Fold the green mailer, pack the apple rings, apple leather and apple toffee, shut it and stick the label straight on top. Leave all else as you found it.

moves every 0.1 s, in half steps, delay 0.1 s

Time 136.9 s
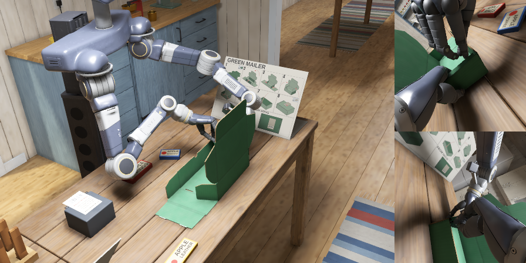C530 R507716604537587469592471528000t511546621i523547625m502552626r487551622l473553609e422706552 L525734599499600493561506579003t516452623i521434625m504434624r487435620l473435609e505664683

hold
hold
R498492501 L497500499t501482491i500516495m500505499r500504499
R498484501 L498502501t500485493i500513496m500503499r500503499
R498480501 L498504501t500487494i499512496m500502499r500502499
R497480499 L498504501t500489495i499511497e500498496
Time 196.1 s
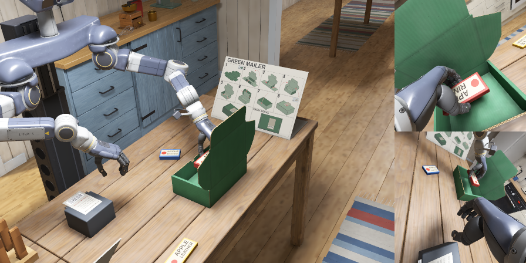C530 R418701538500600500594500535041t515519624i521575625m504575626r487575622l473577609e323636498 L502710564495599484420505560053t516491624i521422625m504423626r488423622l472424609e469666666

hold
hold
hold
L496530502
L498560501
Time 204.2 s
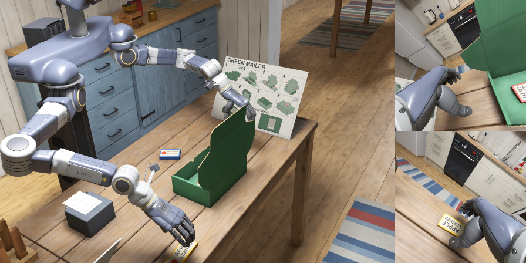C530 R475721476512599511587495451075t515502624i521591626m504592626r487592622l473593608e370650490 L532700608499599484408505538078t515500624i521407625m503407626r488407622l472405607e479664699

hold
R499496503499500498500
hold
R499504503t500503500i500497500m500497500r500498500l500498501
R501526502t500509500i500496500m500498499
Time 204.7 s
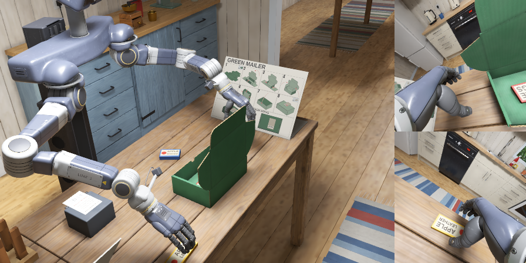C530 R475721475513599511586495450075t515502624i521591626m504592626r487592622l473593608e370651490 L531700608499599484408505538078t515500624i521407625m503407626r488407622l472405607e479664699

R503546501t500502500i500498500m500498500
R503550501r500499500
R501544502e513520502
R498534501t500499500e510512501
R498524501e508514502
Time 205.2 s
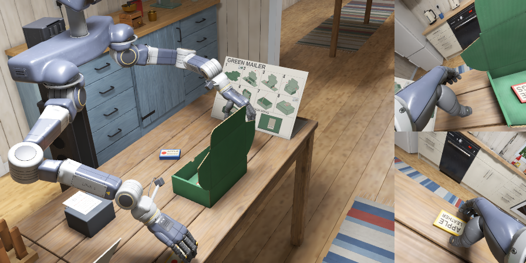C530 R475733475513599511586495450069t515505624i521588626m504589626r487590622l473591608e372657490 L532700608499599484408505538078t515500624i521407625m503407626r488407622l472405607e479664699

R497514504
hold
hold
Rt500505500i500496500m500495500r500496500l500495501
hold
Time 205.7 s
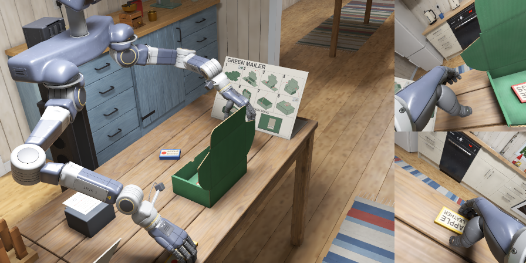C530 R475735475513599511586495450068t515505624i521588626m504588626r487589622l473590609e373659491 L531700608499599484408505538078t515500624i521407625m503407626r488407622l472405607e479664699

Rt500505500i500496500m500495500r500496500l500495500
Rt500505500i500496500m500495500r500495500l499496500
Rt500505500i500496500m500495500r500495500l499496500
Rt500505500i500495500m500495500r500495500l500496500
Rt500505500i500495500m500495500r500495500l500496500
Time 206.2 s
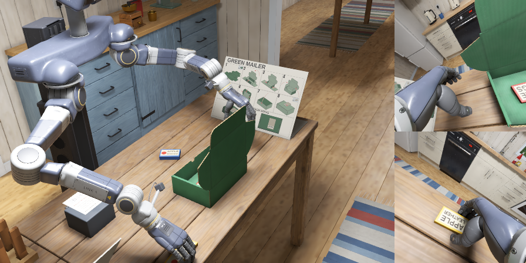C530 R475735475513599511586495450054t515511624i521580626m504580626r487581622l472582609e373659491 L531700608499599484408505538078t515500624i521407625m503407626r488407622l472405607e479664699

Rt500505500i500495500m500495500r500495500l500496500
Rt500504500i500495500m500494500r500495500l500496500
Rt500499500i500495500m500499500r500495500l500496500
Rt500502500i500499500m500499500r500494500l500494500
Rt500508499i500498499m500499499r500498500l500496500
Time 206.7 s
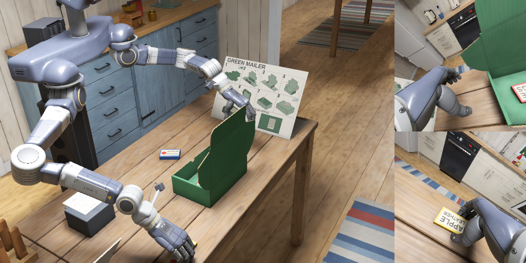C530 R475735475513599511586495450048t515512624i521575626m504575626r487574622l473575609e373659491 L531700608499599484408505538078t515500624i521407625m503407626r488407622l472405607e479664699

Rt500513499i500496499m500497499r500499499
Rt500514499i500495499r500498499
Ri500494499m500496499r500498499l500498500
Rr500499500
Ri500493499
Rt500513498
hold
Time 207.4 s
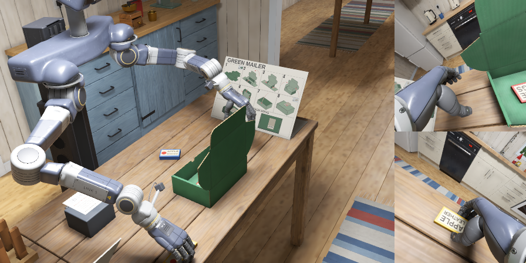C530 R475735475513599511586495450045t516515624i521575625m504575625r487575622l473571609e373659491 L531700608499599484408505538078t515500624i521407625m503407626r488407622l472405607e479664699

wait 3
R499478503
R500444504
R495422519
R487424546e482460496
R481436572500502500500
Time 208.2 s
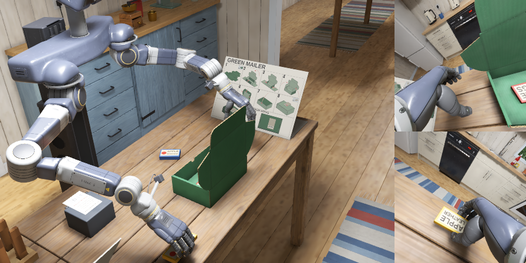C530 R475724478513599511586495450045t515515624i521575625m504575625r487575622l473571609e369652490 L532700607499599484408505538078t515500624i521407625m503407626r488407622l472405607e479664699

R478444592
R481450602500502500500
R486456604500502500500e500502500
R495462606501502502500e522504495
R504468607501502502500e545510491
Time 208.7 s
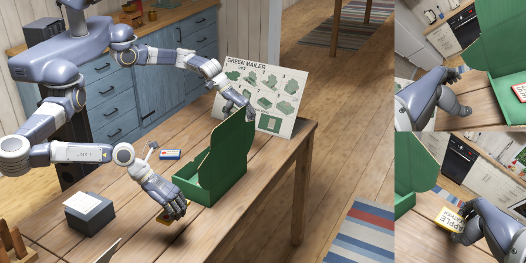C530 R471710504513599510585494448045t515515624i521575625m504575625r487575622l473571609e366651491 L531700608499599484408505538078t515500624i521407625m503407626r488407622l472405607e479664699

R513474610500504500500e569514489
R523480611500504500500t499512498i500494499r501498499e595518491
R527482611500504500500e615520498
R530482612e628518509
R531484609500504500500e635514521
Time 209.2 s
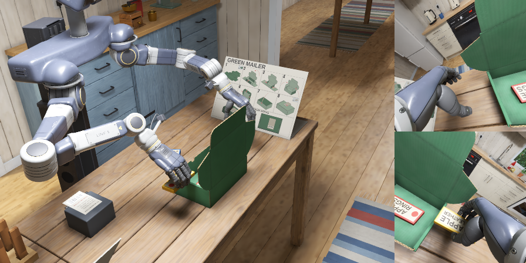C530 R476704533513599510583494445046t515515624i521575625m504575625r488575621l473571609e393656489 L532700608499599484408505538078t515500624i521407625m503407626r488407622l472405607e479664699

R533488605e638510538
R543500595501504502500e626512547
R560514579e611514555
R574528564502504499500e591516557
R584540549e576518559
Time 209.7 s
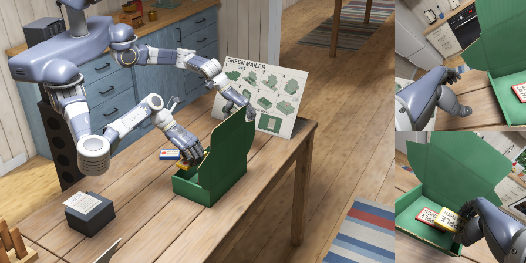C530 R490704558513599510581495442045t515515624i521575625m504575625r488575621l473571609e425659502 L532700608499599484408505538078t515500624i521407625m503407626r488407622l472405607e479664699

R569536533499502498500
R533516514r500499500
R505502502
hold
hold
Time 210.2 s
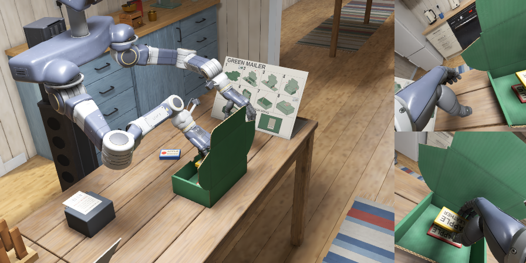C530 R502710564514599509580494440045t515515624i521575625m504575625r488575621l473571609e432661508 L532700608499599484408505538078t515500624i521407625m503407626r488407622l472405607e479664699

hold
R498526501
R498552501
R496558502e495526507
R496552502e497518506
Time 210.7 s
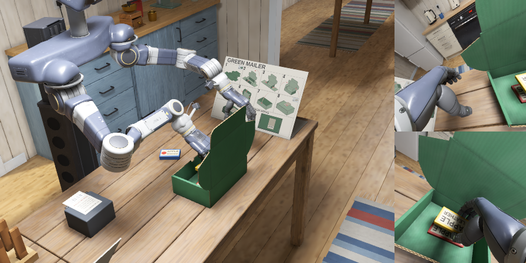C530 R502718564514599509580494441045t515515624i521575625m504575625r488575621l473571609e431666509 L532700608499599484408505538078t515500624i521407625m503407626r488407622l472405607e479664699

R497546504
R498538501
R497530499
R499522498t501513498
R498512501
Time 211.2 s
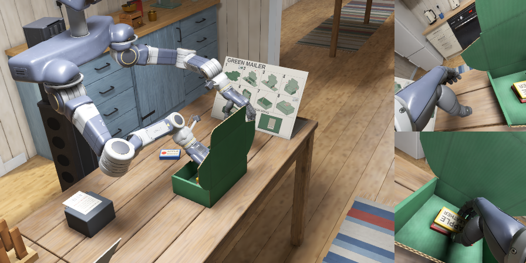C530 R502729565514599509580494441045t515515624i521575625m504575625r488575621l473571609e430670510 L532700608499599484408505538078t515500624i521407625m503407626r488407622l472405607e479664699

hold
hold
Rt500509499i500495499m500497499r500499500 L458510503500520500500t500502500i500498500m501498500r500497500l500498499
Rt500503500i500498500m500499500 L419522506500540500500
Rt500499500i500501500m500501500r500501500l500501500 L405526507500546500500e459518546
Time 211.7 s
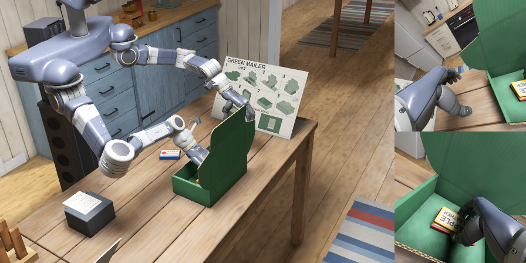C530 R502730565514599509580494441046t515515624i521575625m504575625r488575622l473571609e430671510 L526702608497599484412505547080t515501624i521406625m504406626r488405622l472405607e475666704

R497492499t500498500i500502500m500502500r500502500l500503500 L405526507500548500500e462510539
R499464498t500497500i500503500m500503500r500504500l500504500 L405526507500548500500e463510536
R498430496t500496500i500504500m500504500r500505500l500505500e510466490 L407526506500546500500e465512531
R492418493500498500500t500492500i500510500m500511500r500512500l500517500e505458484 L407526506501546502500e469508526
R482420487498494501500t500494500i500509500r500510500l500514500e494460476 L405526507501548502500e471506523
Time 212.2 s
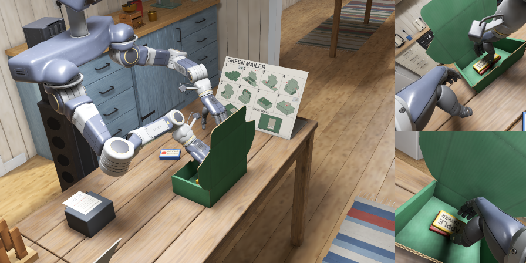C530 R501720564514599509580494441055t515510624i521580625m504580625r488580622l473577610e430665508 L500709610491599487441506580082t515502624i521405625m504405626r488404622l473405607e465669713

R465430474496488500500e473462464 L404524505498548501500e473506517
R448440460493482499500l500502499e450462450 L406524504498548501500e478506514
R434448447490478499500i500501500e424460441 L406526504500548500500e484504509
R423454440488474500500e402458438 L405526507502546499500
R419454435488472500500e381454442 L405526507501546502500
